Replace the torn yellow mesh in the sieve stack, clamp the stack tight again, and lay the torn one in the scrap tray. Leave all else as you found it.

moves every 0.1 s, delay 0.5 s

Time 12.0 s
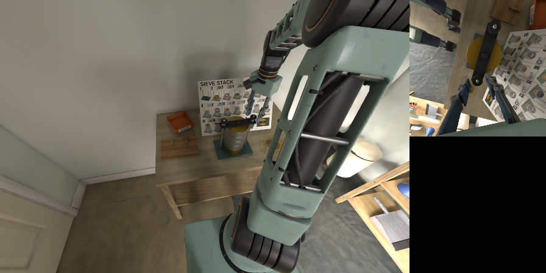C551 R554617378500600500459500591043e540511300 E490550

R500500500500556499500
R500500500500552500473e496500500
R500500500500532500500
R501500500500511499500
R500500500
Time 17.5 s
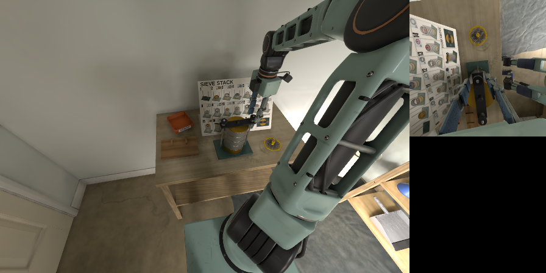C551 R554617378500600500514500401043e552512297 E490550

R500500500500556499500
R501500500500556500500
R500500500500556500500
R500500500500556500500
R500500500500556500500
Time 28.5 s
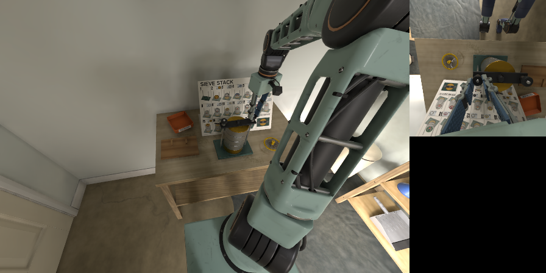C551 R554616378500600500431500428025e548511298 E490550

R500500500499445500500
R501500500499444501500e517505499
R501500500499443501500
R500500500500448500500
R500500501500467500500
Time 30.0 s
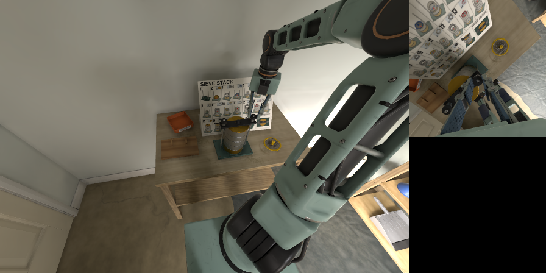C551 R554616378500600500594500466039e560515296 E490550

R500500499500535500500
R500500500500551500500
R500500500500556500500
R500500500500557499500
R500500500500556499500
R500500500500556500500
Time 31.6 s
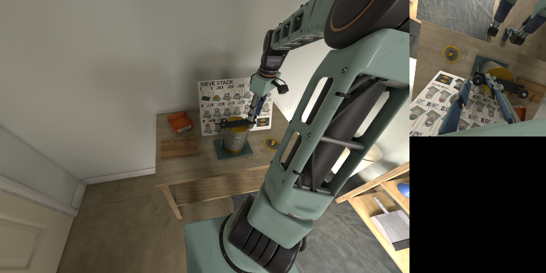C551 R554616378500600500415500448043e546511298 E490550

R500500500500555499500e495500500
R500500500500556500500
R501500500500557500500
R499499500500556500500
R499500500500557499500
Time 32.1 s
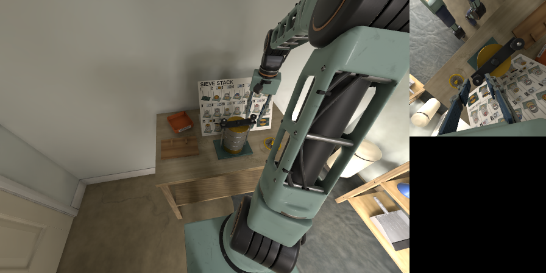C551 R554616378500600500413500549043e541511299 E490550

R500500500500557499500
R500500500500556500500
R500500500501556500500
R500500500500556499500
R500500500500543500473
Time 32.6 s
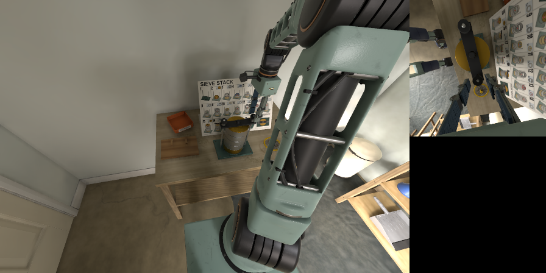C551 R554616378500600500500500600043e538510300 E490550

R500500500500521500500
hold
hold
hold
hold
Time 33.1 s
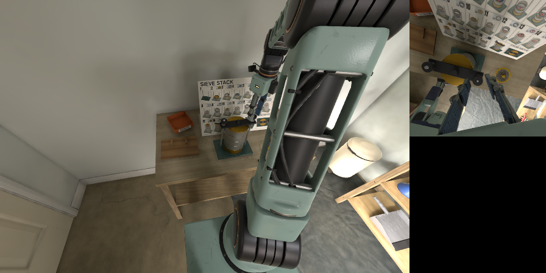C551 R554616378500600500586500551043e534510301 E490550

R500500500500487500500
R500500500500465500500
R500500500500449500500e510499497
R500500500500444500500
R500500500500444500500
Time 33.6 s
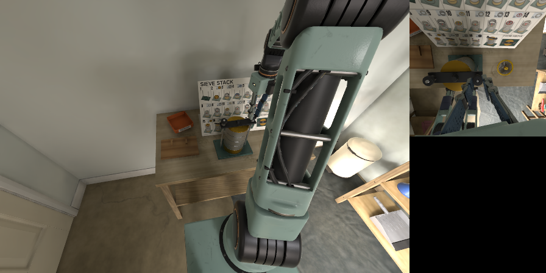C551 R554616378500600500591500542025e533510300 E490550

R500500500500444500500
R500500500500443501500
R500500500500443501500
R500500500500444500500
R500500500499444500500
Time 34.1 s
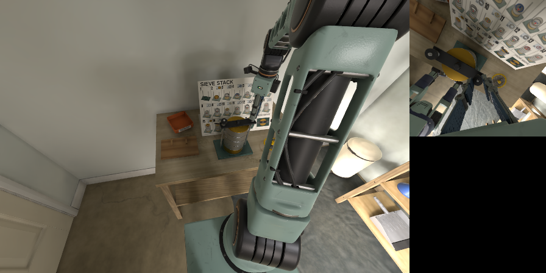C551 R554616378500600500536500593025e537510299 E490550

R500500500499444500500
R500500500500443500500
R500500500500443500500
R500500500499444500500e511502499
R500500500499444500500
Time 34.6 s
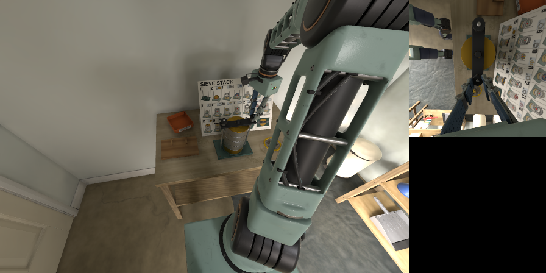C551 R554616378500600500437500577025e541510299 E490550

R500500500500444500500
R500500500500444500500
R500500500499443500500
R500500500499444500500
R501500500500444500500
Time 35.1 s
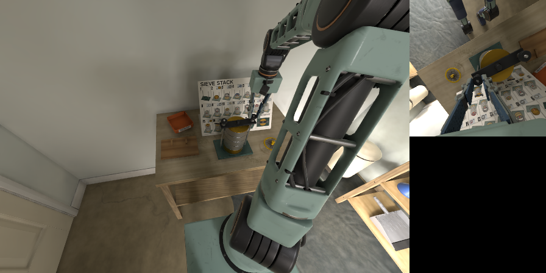C551 R554616378500600500402500483025e546511298 E490550

R501500500500444501500
R501500500499444500500e515504499
R500500500499444500500
R500500500499444501500
R500500500499444501500
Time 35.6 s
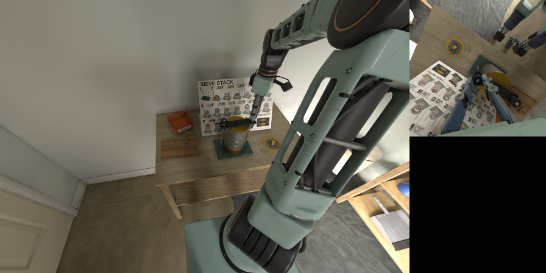C551 R554616378500600500467500406025e550511297 E490550

R500500500500444500500
R500499501500456500500
R500497500500478500500
R500496500
hold
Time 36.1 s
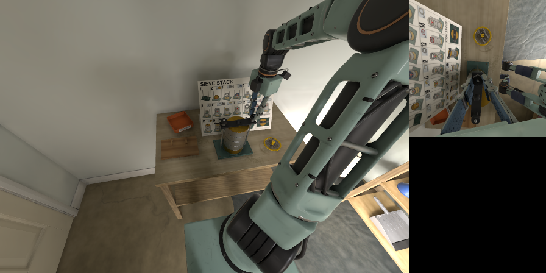C551 R554616378500600500566500424025e557513296 E490550

hold
hold
R500491500500501500500
R502483501500504500500
R510486504500511500500
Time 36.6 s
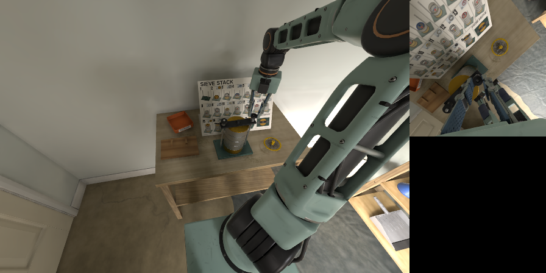C551 R554615378500600500594500466025e560514296 E490550

R521497507500519500500
R532510511500523500500
R539520513500523500500
R542526514500523500500
R541529514501523500500
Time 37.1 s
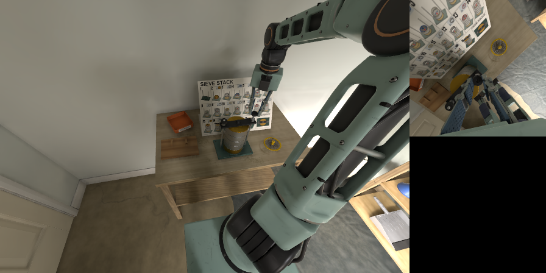C551 R554610378500600500592500462025e559513295 E490550

R539531514501524499500
R539532513501524499500
R539533513501523499500
R538534513501523499500
R535535512500523499500
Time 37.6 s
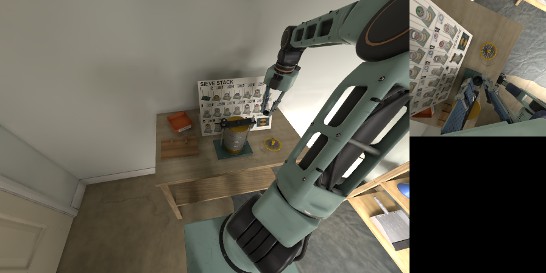C551 R573619385499600499568500427025e567521303 E490550

R535537512500524499500
R533539512501524499500
R530540511501523499500
R527541509501523499500
R522541508501522499500
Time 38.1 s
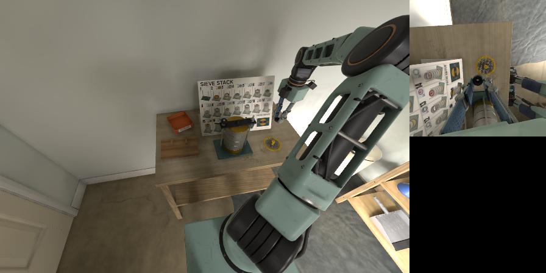C551 R594636392499600500530500405025e576535315 E490550

R514534505501521499500
R506524502501517499500
R501516500500510499500
R500511500
R500506501
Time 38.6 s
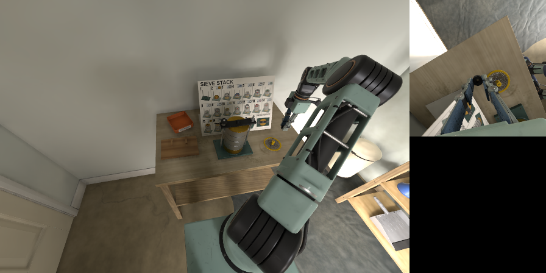C551 R611658398499600499486499401025e582554325 E490550

R500503500
hold
hold
R500503500500500500518
hold
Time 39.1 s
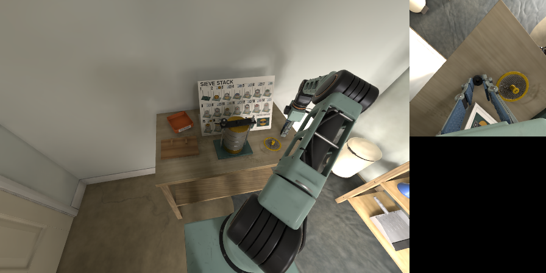C551 R613668399500600500466500406025e582559328 E490550

hold
hold
hold
R500499500
R500494500e503497496
R500483500
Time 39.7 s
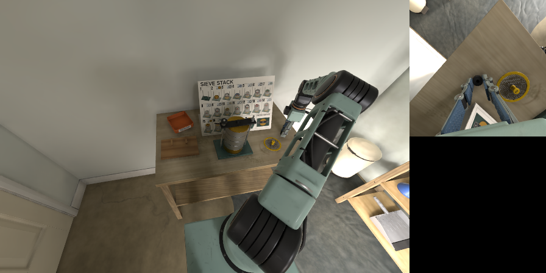C551 R613669399500600500466500406037e582559327 E490550

R499471499500506500500
R494459499500516500500
R489453497500522500500
R484451496500524500500
R478454493500523501500
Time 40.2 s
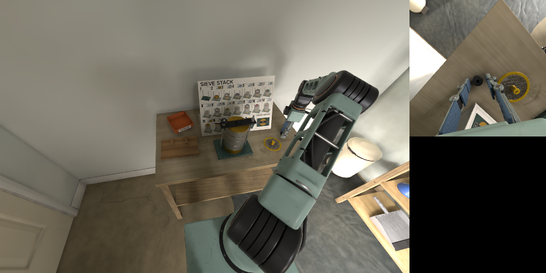C551 R613668399500600500466500406043e583557326 E490550

R472457493500523501500
R468460491499524500500
R465463490499524500500
R462467489499523501500
R459469488499524501500
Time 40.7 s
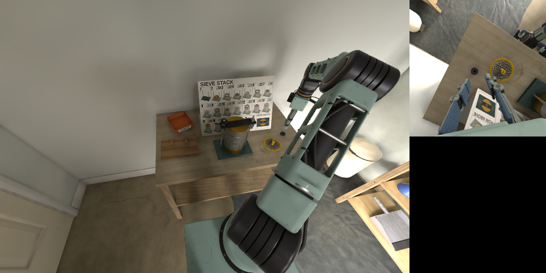C551 R608645397501600501437501422043e574540321 E490550

R458472489499524500500
R457474488499523500500
R455477487499523501500
R455480487500523501500
R454482488500524500500
